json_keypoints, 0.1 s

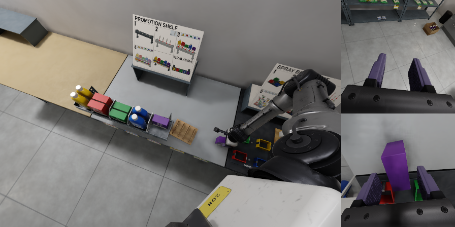R 97 -413 918, 1 0 -100, 58 -81 0, 66. L 130 758 1282, 6 88 -46, 99 1 13, 44. Base. Head -40 69. Camera 203 -36 1800, 28 -23 -93, -65 -76 0
{"right": {"points": [96.0, -413.8, 1037.8, 71.9, -378.1, 917.7, 122.0, -448.4, 917.8]}, "left": {"points": [123.2, 651.6, 1337.7, 161.7, 757.9, 1286.3, 98.0, 757.6, 1278.0]}, "base": [0.0, 0.0, 0.000], "head": [-0.701, 1.200]}

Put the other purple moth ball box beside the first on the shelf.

{"right": {"points": [95.4, -414.6, 1022.0, 71.0, -379.3, 902.0, 121.7, -449.1, 902.1]}, "left": {"points": [123.2, 651.7, 1337.8, 161.7, 758.1, 1286.5, 98.0, 757.7, 1278.2]}, "head": [-0.700, 1.200]}
